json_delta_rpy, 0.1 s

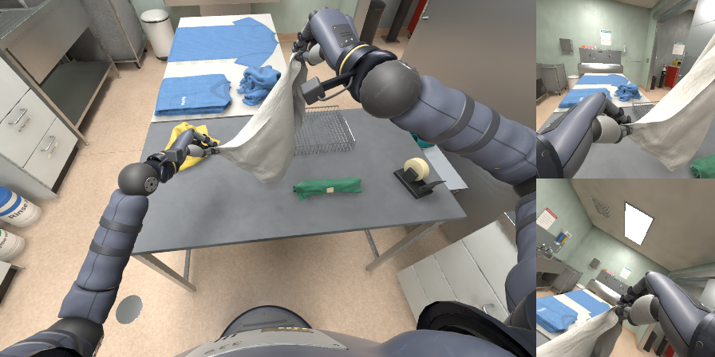R 584 -119 1316, 75 26 -61, 60 13 79, 0, tips 15 38 125, 22 50 125, 4 49 126, -13 47 122, -27 49 109. L 571 95 1066, 30 -69 -66, -94 -10 -32, 0, tips 13 -43 125, 22 -50 126, 5 -51 125, -13 -47 122, -27 -49 110. Base. Head -6 54. Camera 123 -7 1530, 58 -6 -81, -10 -99 0

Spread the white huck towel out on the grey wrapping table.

{"right": {"position": {"x": 0.3, "y": -4.7, "z": -5.2}, "rotation": {"roll": 0.1, "pitch": 0.6, "yaw": -0.4}}, "left": {"position": {"x": 1.2, "y": 7.6, "z": 9.1}, "rotation": {"roll": 2.2, "pitch": -1.3, "yaw": 0.7}}}
